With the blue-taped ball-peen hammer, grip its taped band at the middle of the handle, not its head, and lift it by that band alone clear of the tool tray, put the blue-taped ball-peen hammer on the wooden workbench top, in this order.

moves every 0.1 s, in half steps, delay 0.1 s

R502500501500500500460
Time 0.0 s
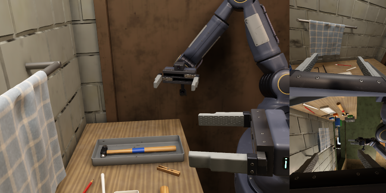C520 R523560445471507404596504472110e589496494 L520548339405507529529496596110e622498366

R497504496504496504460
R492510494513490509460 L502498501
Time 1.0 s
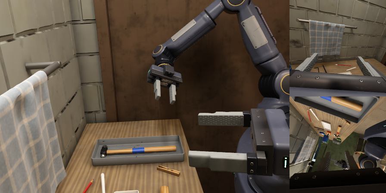C520 R515570440497546411590540517040e580497487 L520548339405507529529496596110e622498366

R480528495540470531500
R480528495542468532500
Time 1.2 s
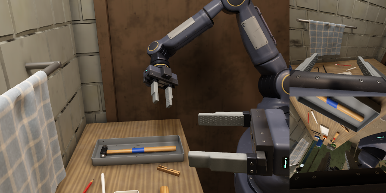C520 R513573439500558418583546533040e579497484 L520548339405507529529496596110e622498366

R479528496542468532500e494496454
R478528495543468530500
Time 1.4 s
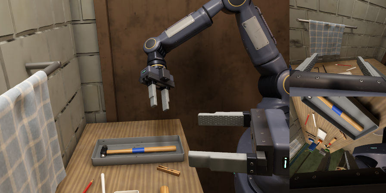C520 R511576438502569428573549549040e578497481 L520548339405507529529496596110e622498366

R478528495543468530500
R479528498542470532500
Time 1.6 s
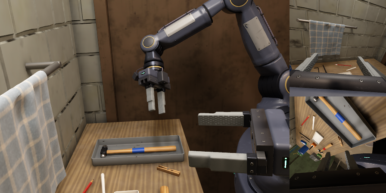C520 R508579438502580439561547564040e577497475 L520548339405507529529496596110e622498366

R478528500542468532500
R478526500542468532500
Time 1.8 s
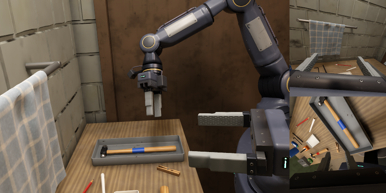C520 R506582438498588452548543576040e577497471 L520548339405507529529496596110e622498366

R476528499542468532500
R477528502540470531500
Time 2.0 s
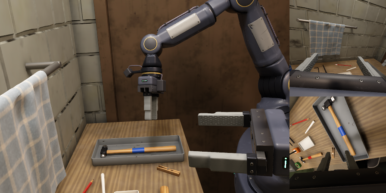C520 R503585438493593465534535587040e577496467 L520548339405507529529496596110e622498366

R477530502539472529500
R477528502536472527500
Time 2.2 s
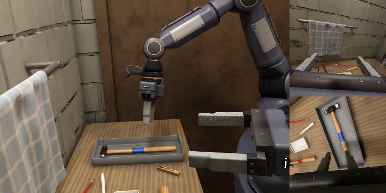C520 R500588438485596478520525595040e578496462 L520548339405507529529496596110e622498366

R481524502530476524500
R485524504528480521500
